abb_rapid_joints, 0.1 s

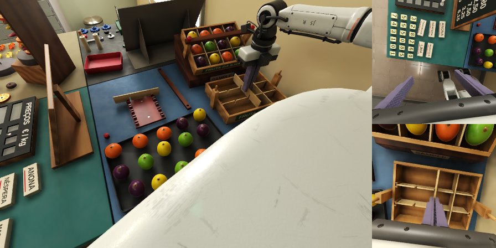R joints 88 90 -97 87 -89 81 19, 362 -586 64, -1 0 -100, -37 -93 0, 3. L joints 129 58 -104 117 117 -98 59, 364 249 279, 0 0 -100, 0 -100 0, 128. Torso joints 350. Base. Head -42 52. Camera 126 -50 512, 46 -41 -79, -67 -74 0
T_ROB_R: MoveAbsJ [87.9,90.0,-97.4,87.0,-89.3,81.1,18.8], vmax, fine, tool0;
T_ROB_R: g_MoveTo 2.8;
T_ROB_L: MoveAbsJ [129.1,57.5,-103.8,116.8,117.1,-98.2,58.8], vmax, fine, tool0;
T_ROB_L: g_MoveTo 128.0;
Set_torso [350.2];
Set_base [0.0,0.0,0.0];
Set_head [-42.0,52.0];

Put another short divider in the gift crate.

T_ROB_R: MoveAbsJ [87.3,90.3,-97.7,87.7,-89.8,79.6,19.4], vmax, fine, tool0;
T_ROB_R: g_MoveTo 0.0;
T_ROB_L: MoveAbsJ [129.1,57.5,-103.8,116.7,117.1,-98.2,58.8], vmax, fine, tool0;
Set_head [-41.8,52.0];
